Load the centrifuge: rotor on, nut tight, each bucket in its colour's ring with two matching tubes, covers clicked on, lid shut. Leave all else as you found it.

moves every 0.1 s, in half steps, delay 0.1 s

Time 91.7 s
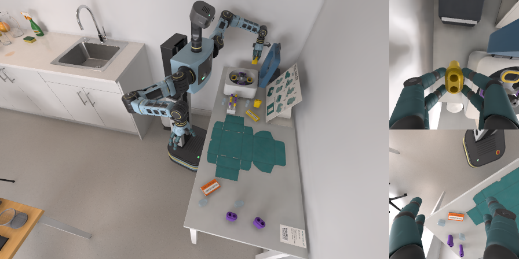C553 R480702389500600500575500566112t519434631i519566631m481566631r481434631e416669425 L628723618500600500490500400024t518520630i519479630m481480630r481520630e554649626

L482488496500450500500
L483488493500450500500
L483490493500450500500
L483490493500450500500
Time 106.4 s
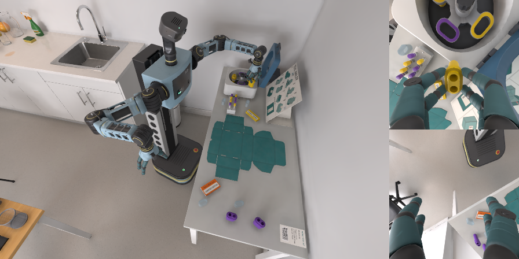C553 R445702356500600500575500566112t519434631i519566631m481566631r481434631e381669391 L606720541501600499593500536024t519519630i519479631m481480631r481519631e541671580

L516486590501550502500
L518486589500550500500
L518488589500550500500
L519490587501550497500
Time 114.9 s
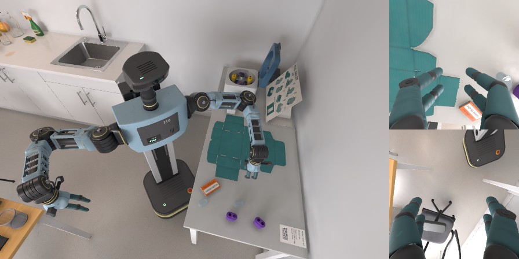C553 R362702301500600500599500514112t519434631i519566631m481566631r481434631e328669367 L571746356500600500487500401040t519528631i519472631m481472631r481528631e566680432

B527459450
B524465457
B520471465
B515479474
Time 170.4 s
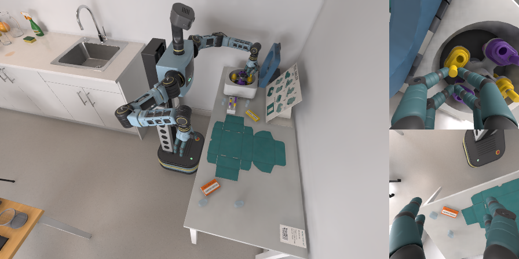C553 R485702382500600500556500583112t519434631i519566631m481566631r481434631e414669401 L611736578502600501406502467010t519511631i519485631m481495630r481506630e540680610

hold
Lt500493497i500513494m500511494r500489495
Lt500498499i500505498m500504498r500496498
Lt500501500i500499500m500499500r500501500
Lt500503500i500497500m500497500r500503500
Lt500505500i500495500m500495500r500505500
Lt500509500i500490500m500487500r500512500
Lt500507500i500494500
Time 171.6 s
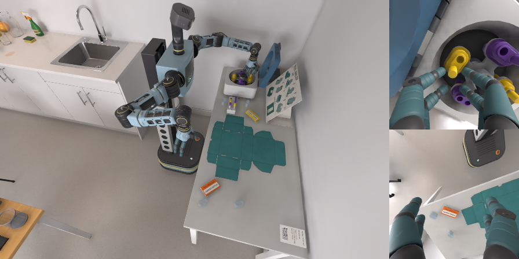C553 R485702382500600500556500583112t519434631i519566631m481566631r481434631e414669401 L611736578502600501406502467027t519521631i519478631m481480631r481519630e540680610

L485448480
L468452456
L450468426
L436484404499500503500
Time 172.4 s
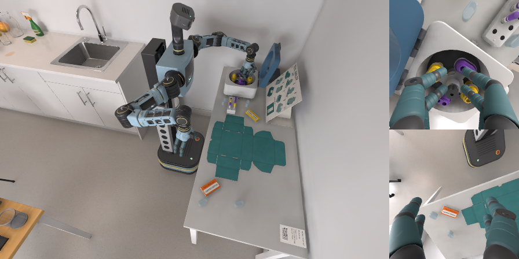C553 R485702382500600500556500583112t519434631i519566631m481566631r481434631e414669401 L598727558502600501406502467025t519521631i519479631m481480631r481521631e540679609

L422534387
L425544390
L429548395497500503500
L434548404
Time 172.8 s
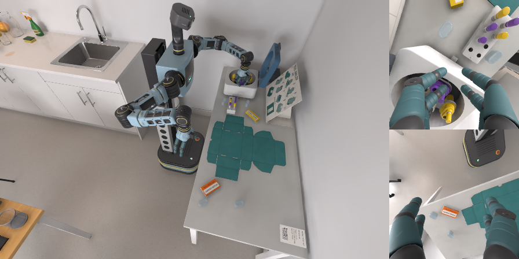C553 R485702382500600500556500583112t519434631i519566631m481566631r481434631e414669401 L585732539501600502406502467025t519521631i519479631m481480631r481521631e544684603

L444540422
L459530442
L474518467
hold
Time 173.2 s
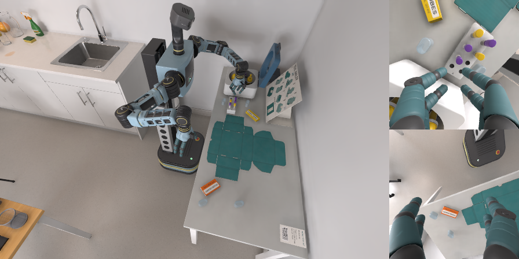C553 R485702382500600500556500583112t519434631i519566631m481566631r481434631e414669401 L576739525500600501406501467025t519521631i519479631m481480631r481521631e547690595

hold
hold
hold
L501518504
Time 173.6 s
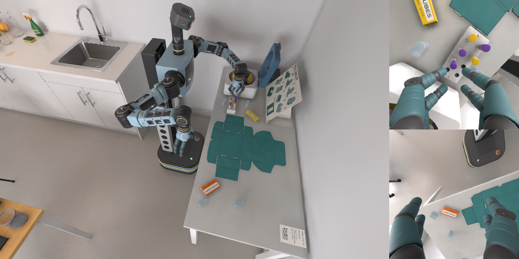C553 R485702382500600500556500583112t519434631i519566631m481566631r481434631e414669401 L574741523500600500406500467025t519521631i519479631m481480631r481521631e547691594

L501536504498502501500
L499548504
L499546504
L499532503
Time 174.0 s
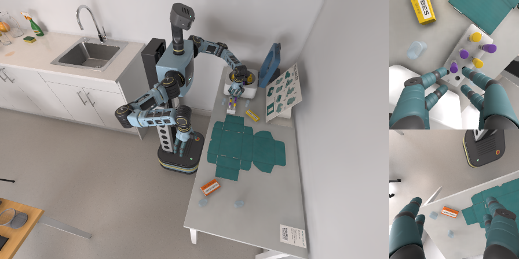C553 R485702382500600500556500583112t519434631i519566631m481566631r481434631e414669401 L575746523500600500405499468025t519521631i519479631m481480631r481521631e546692594

hold
hold
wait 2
Lt500495500i500505500m500504500r500496500
hold
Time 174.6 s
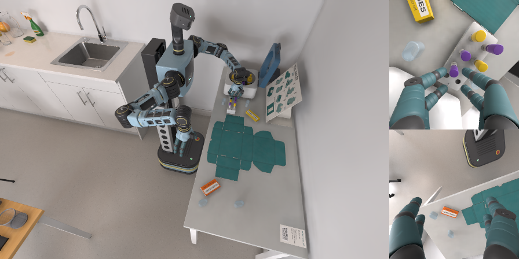C553 R485702382500600500556500583112t519434631i519566631m481566631r481434631e414669401 L575749523500600500405500468025t519521631i519479631m481480631r481521631e546693594

Lt500495500m500504500
Lt500495500i500505500m500504500r500496500
Lt500495500i500505500m500504500
Lt500495500m500504500r500496500
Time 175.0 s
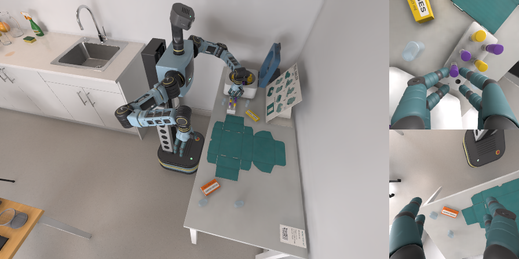C553 R485702382500600500556500583112t519434631i519566631m481566631r481434631e414669401 L575749523500600500405500468015t519515631i519484631m481484631r481517630e546693594

Lt500501500i500499500m500504501r500496501
Lm500504500
Lm500505500r500496500
Lm500505500r500495500
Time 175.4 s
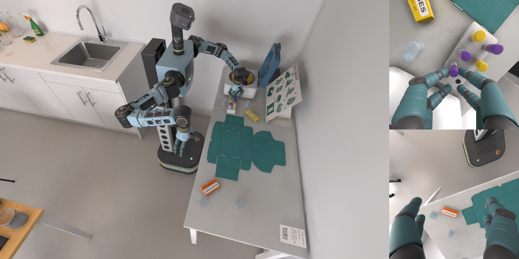C553 R485702382500600500556500583112t519434631i519566631m481566631r481434631e414669401 L575749523500600500405500468014t519515631i519484632m481489631r481513631e546693594

Lm500505500r500495500
Lm500505500r500495500
Lt500499500i500502500m500501500r500499500
Lt500494498i500508497m500507497r500493497
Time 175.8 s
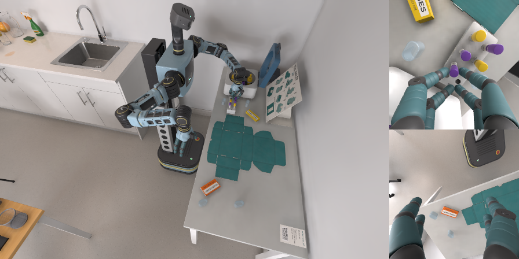C553 R485702382500600500556500583112t519434631i519566631m481566631r481434631e414669401 L575749523500600500405500468015t519515631i519484631m481494631r481508631e546693594

Lt500495500i500505500m500502500r500496500
Lt500498499i500503499m500504498r500496498
Lt500495498i500509497m500510496r500491496
Lt500491496i500516493m500516492r500485492
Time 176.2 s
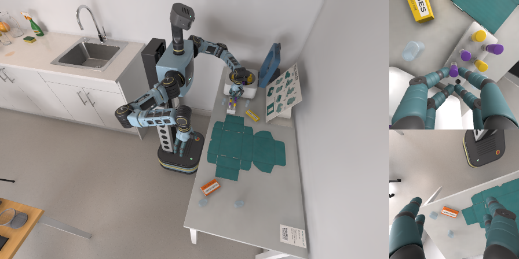C553 R485702382500600500556500583112t519434631i519566631m481566631r481434631e414669401 L575749523500600500405500468012t519513632i519485632m481494632r481507632e546693594

L499488503t500490495i500517492m500517491r500484491
L499466503t500490496m500517491r500483492
L500440506
L503420514500498500500i500516493r500484492
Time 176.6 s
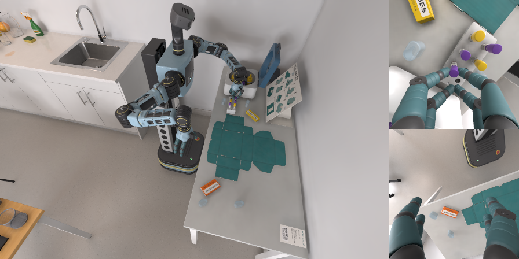C553 R485702382500600500556500583112t519434631i519566631m481566631r481434631e414669401 L575747524500600500405500468010t519513630i519487631m481495631r481506631e546693595

L506402530500496500500
L510388543500494500500
L515384563500492500500
L521390580500492500500
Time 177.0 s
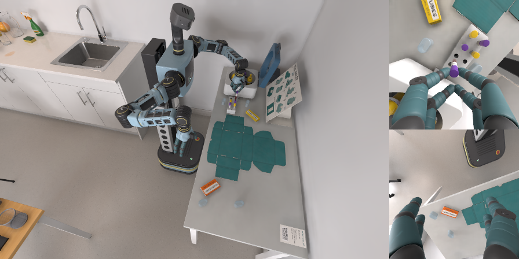C553 R485702382500600500556500583112t519434631i519566631m481566631r481434631e414669401 L576733527500600499406500466010t519513630i519487631m481495631r481506631e547687598

L525406599501492502500
L530424614501492502500
L532446626501492502500
L535462634500492500500
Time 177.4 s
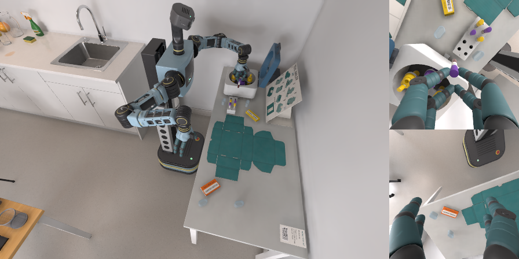C553 R485702382500600500556500583112t519434631i519566631m481566631r481434631e414669401 L580716542500600499408500462010t519513630i519487631m481495631r481506631e543679607

L536478638500492500500
L537488640502492499500
L537494640502492499500
L537498640502492499500
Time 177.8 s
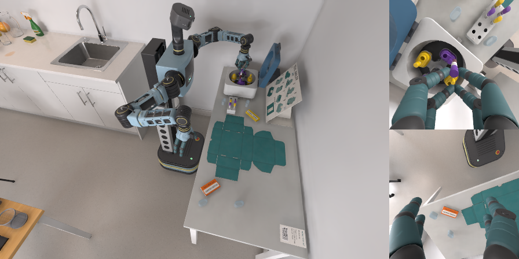C553 R485702382500600500556500583112t519434631i519566631m481566631r481434631e414669401 L586711564500600499409499458010t519513630i519487631m481495631r481506631e533673617

L535506636502492499500
L534518630502492499500
L526532607
L519540576502496499500
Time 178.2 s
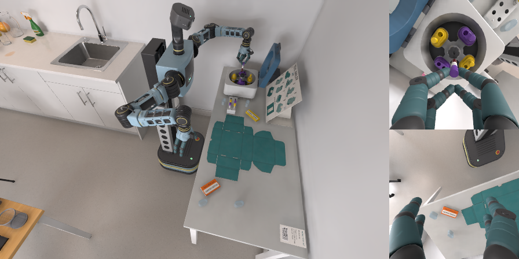C553 R485702382500600500556500583112t519434631i519566631m481566631r481434631e414669401 L592712586499600499411499453010t519513630i519487631m481495631r481506631e526669622

L510536543
hold
hold
L498502501
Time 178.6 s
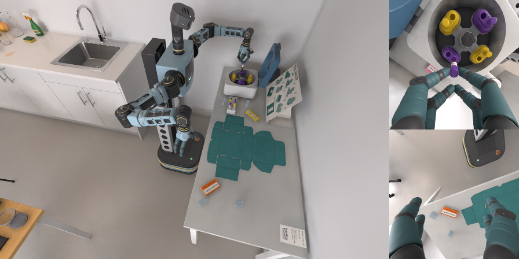C553 R485702382500600500556500583112t519434631i519566631m481566631r481434631e414669401 L595718596499600499412499452010t519513630i519487631m481495631r481506631e524669623

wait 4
L497500499
hold
hold
hold
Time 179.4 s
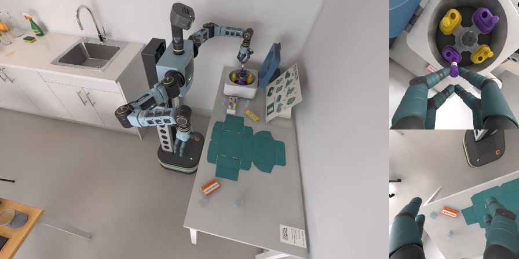C553 R485702382500600500556500583112t519434631i519566631m481566631r481434631e414669401 L595718596500600499412499452010t519513630i519487631m481495631r481506631e524669623

L497508499
L496518499501498497500
L496526499
L496530501
L498540501
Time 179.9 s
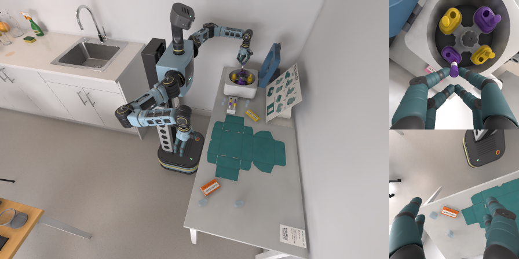C553 R485702382500600500556500583112t519434631i519566631m481566631r481434631e414669401 L595721596500600500413500451010t519513630i519487631m481495631r481506631e523669624

L498550501
L498558501
L498558501
L498550501
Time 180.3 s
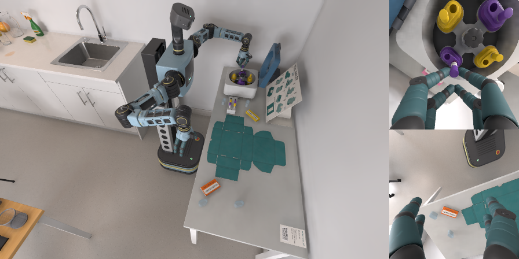C553 R485702382500600500556500583112t519434631i519566631m481566631r481434631e414669401 L595729596500600500413500451010t519513630i519487631m481495631r481506631e523670624

L498538501
hold
L497510499
L497502499
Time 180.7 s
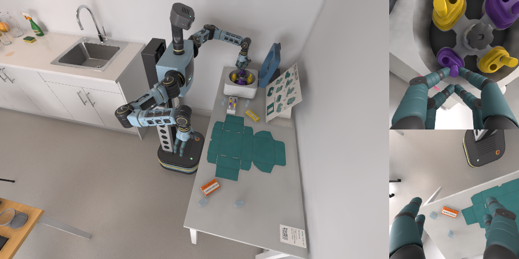C553 R485702382500600500556500583112t519434631i519566631m481566631r481434631e414669401 L595736596500600500413500451010t519513630i519487631m481495631r481506631e524672623

hold
hold
Lt500493497i500512495m500513494r500488494
Lt500497499i500504498m500504498r500496498
Lt500501500i500499500m500499500r500501500
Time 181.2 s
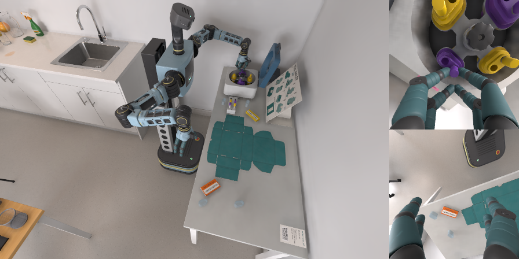C553 R485702382500600500556500583112t519434631i519566631m481566631r481434631e414669401 L595736596501600500413500451010t519513630i519487631m481495631r481506631e523672623

Lt500503500i500497500m500497500r500503500
Lt500505500i500496500m500495500r500505500
Lt500510500i500491500m500486500r500513500
Lt500506500i500494500
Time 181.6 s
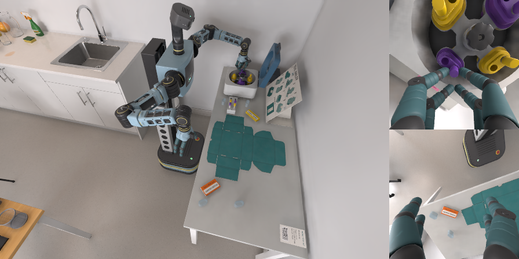C553 R485702382500600500556500583112t519434631i519566631m481566631r481434631e414669401 L595736596501600500413500451016t519516631i519484631m481492631r481509631e523672623

Lt500502500i500498500
L498496501
L498478501
L497458497
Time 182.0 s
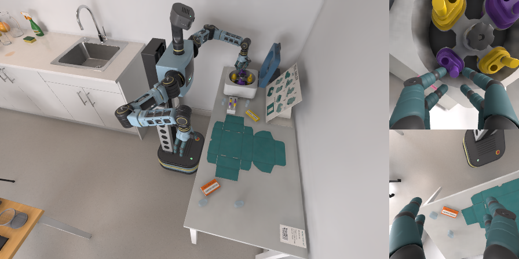C553 R485702382500600500556500583112t519434631i519566631m481566631r481434631e414669401 L595736596500600500413500451026t519521631i519479631m481480632r481520632e523672623

L491448480
L481452456
L468466424
L458482400
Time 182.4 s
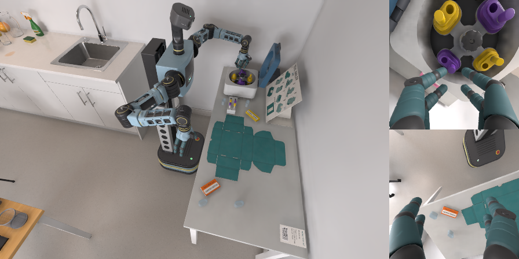C553 R485702382500600500556500583112t519434631i519566631m481566631r481434631e414669401 L594729593501600500413501451025t519521631i519479631m481479632r481521632e523670624

L452494383
L450498378
L449502374e538522475
L449506376
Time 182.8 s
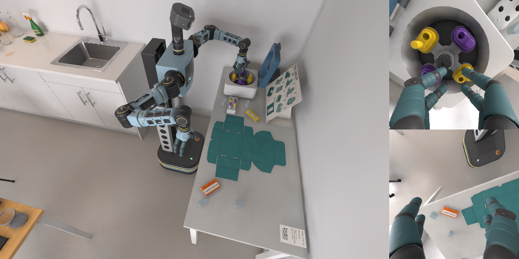C553 R485702382500600500556500583112t519434631i519566631m481566631r481434631e414669401 L587727575501600501413501451025t519521631i519479631m481479632r481521632e526672622

L448512376
L448520378
L448526378
L451532379
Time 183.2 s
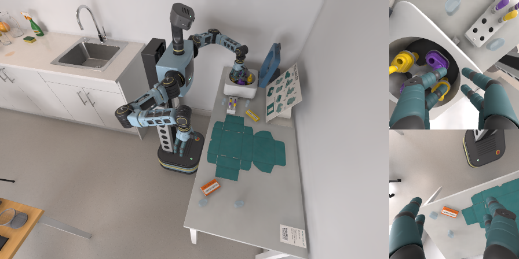C553 R485702382500600500556500583112t519434631i519566631m481566631r481434631e414669400 L579729555501600501413501451025t519521631i519479631m481479632r481521632e533677616

L451534379
L451536381498500501500
L451534386
L453532393
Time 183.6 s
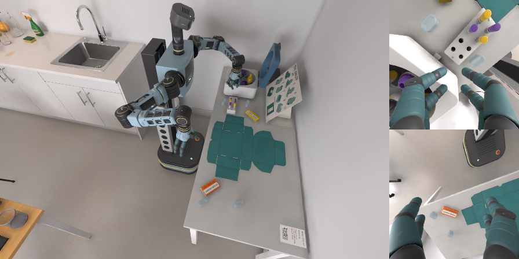C553 R485702382500600500556500583112t519434631i519566631m481566631r481434631e414669400 L571735534500600501413501451025t519521631i519479631m481479632r481521632e542686605

L462526414
L473520438
L484512465
L490506484
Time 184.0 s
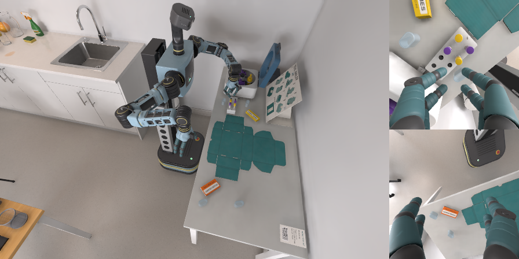C553 R485702381500600500556500583112t519434631i519566631m481566631r481434631e414669401 L564740519500600501413501451025t519521631i519479631m481479632r481521632e547693593

hold
hold
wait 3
L499500504
L500500506
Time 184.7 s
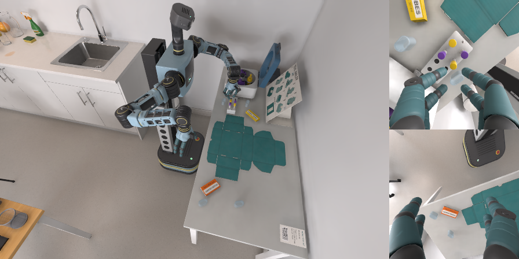C553 R485702382500600500556500583112t519434631i519566631m481566631r481434631e414669401 L563741516500600500413500451025t519521631i519479631m481479632r481521632e548693591

hold
hold
hold
hold
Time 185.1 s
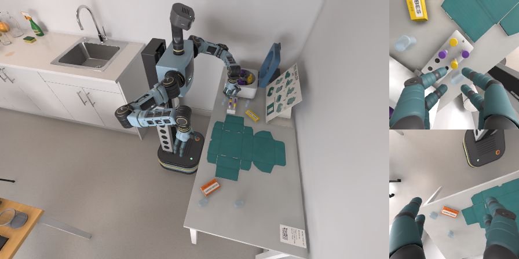C553 R485702382500600500556500583112t519434631i519566631m481566631r481434631e414669401 L564741517500600500413500451025t519521631i519479631m481479632r481521632e548693591

L498516501
L498534501
L498546501
L499544503
L499530503
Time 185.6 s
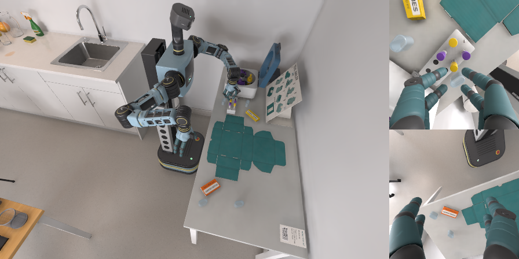C553 R485702382500600500556500583112t519434631i519566631m481566631r481434631e414669401 L564745517500600500413500451025t519521631i519479631m481479632r481521632e547695591

hold
L499506503
hold
hold
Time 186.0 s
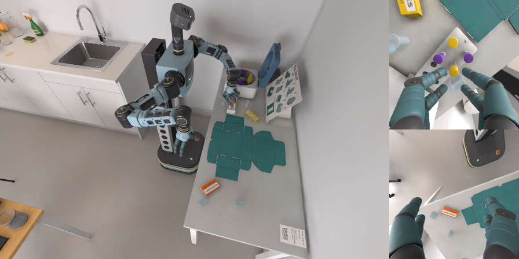C553 R485702382500600500556500583112t519434631i519566631m481566631r481434631e414669401 L564749517500600500413500451025t519521631i519479631m481479632r481521632e546696591

hold
Lt500496500i500505500m500506499r500494499
hold
Lt500496500i500505500m500506499
Lt500496500i500505500m500505500r500495500
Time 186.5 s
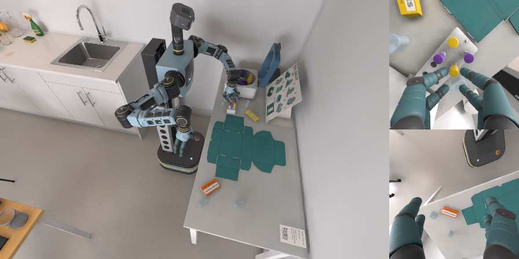C553 R485702382500600500556500583112t519434631i519566631m481566631r481434631e414669401 L564749517500600500413500451018t519517631i519483631m481484631r481517631e546696591

Lt500496500i500505500m500504500r500496500
Lt500496500i500505500m500504500r500496500
Lt500501500i500499500m500505500r500496500
Li500500499r500496500
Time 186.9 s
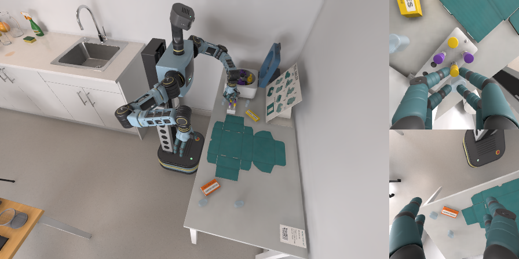C553 R485702382500600500556500583112t519434631i519566631m481566631r481434631e414669401 L564749517500600500413500451012t519515631i519486632m481488631r481512631e546696591

Lm500504500r500496500
Lm500505500r500496500
Lr500496500
Lm500502500
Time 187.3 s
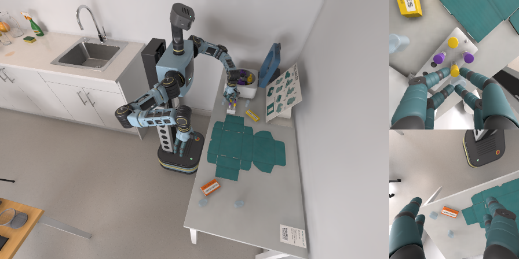C553 R485702382500600500556500583112t519434631i519566631m481566631r481434631e414669401 L564749517500600500413500451014t519516631i519486631m481493631r481508631e546696591

Lt500496499i500506498m500506497r500494497
Lt500491497i500513495m500512494r500488494
Lt500489496i500516494m500516492r500485492
Li500515494m500515492
L498486501
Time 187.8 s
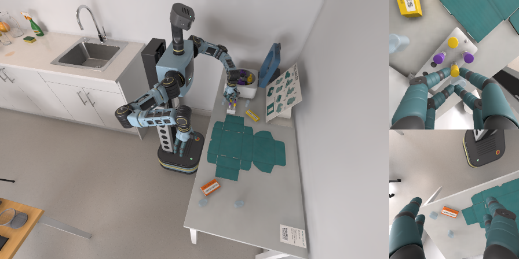C553 R485702382500600500556500583112t519434631i519566631m481566631r481434631e414669401 L564749517500600500413500451010t519514630i519488630m481495631r481506630e546696591

L498466501
L499444504500502500500
L500428513
L506418530500506500500
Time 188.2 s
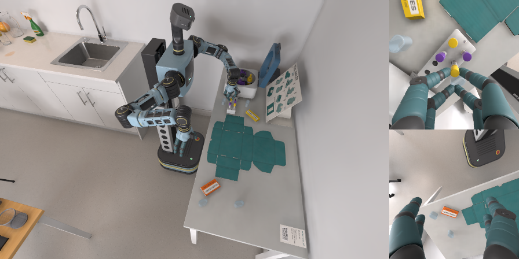C553 R485702382500600500556500583112t519434631i519566631m481566631r481434631e414669401 L564745517500600500413500451010t519514630i519488630m481495630r481506630e547695591

L510412556501510502500
L516410579501514502500
L519410595500516500500
L522416609500516500500
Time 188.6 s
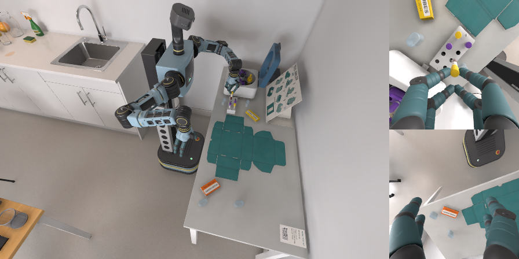C553 R485702381500600500556500583112t519434631i519566631m481566631r481434631e414669401 L565731524500600500410500455010t519514630i519488630m481495630r481506630e547688597

L525426616500518500500
L527438624501518502500
L529450630501518502500
L529462636503518501500
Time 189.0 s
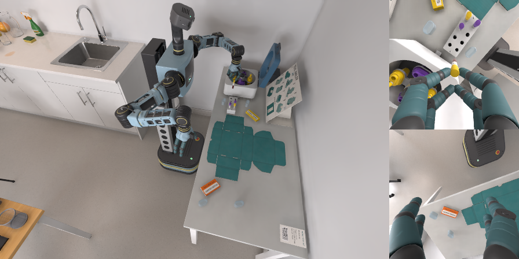C553 R485702382500600500556500583112t519434631i519566631m481566631r481434631e414669401 L569718542500600499406500465010t519514630i519488630m481495630r481506630e539678611

L530470638502518499500
L528476638502518499500
L528482638502518499500
L527494630502516499500
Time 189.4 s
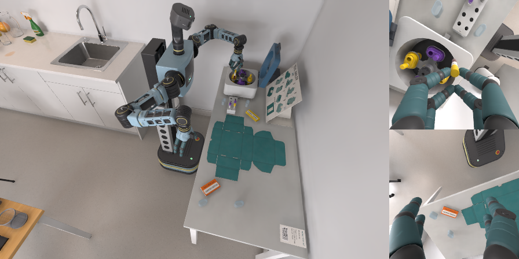C553 R485702382500600500556500583112t519434631i519566631m481566631r481434631e414669400 L575712564500600499403500475010t519514630i519488630m481495630r481506630e526669622

L525508616502514499500
L517524587502512499500
L509538552
L503538522
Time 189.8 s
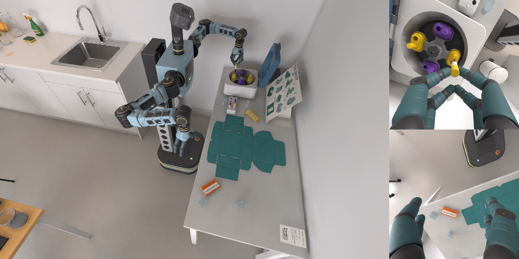C553 R485702382500600500556500583112t519434631i519566631m481566631r481434631e414669401 L579713584500600499401500483010t519514630i519488630m481495630r481506630e516663627

L500526506
hold
hold
hold
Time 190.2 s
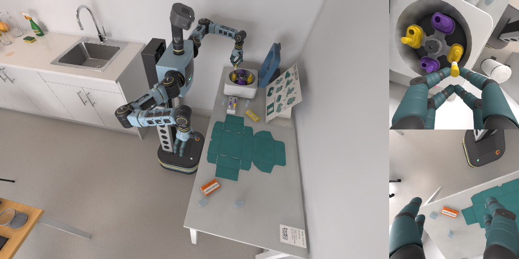C553 R485702382500600500556500583112t519434631i519566631m481566631r481434631e414669401 L579718587500600500401500485010t519514630i519488630m481495630r481506630e515663627

hold
hold
hold
L499498498
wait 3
L500512500499500503500
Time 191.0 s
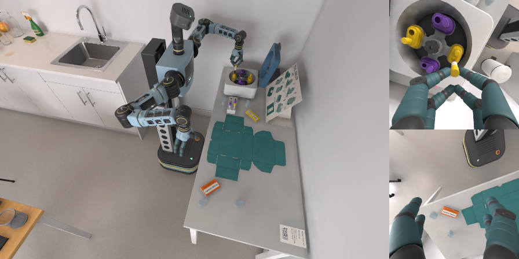C553 R485702382500600500556500583112t519434631i519566631m481566631r481434631e414669400 L579718587500600500401500484010t519514630i519488630m481495630r481506630e515663627

L501522502
L501528502
L501530502
L498540501
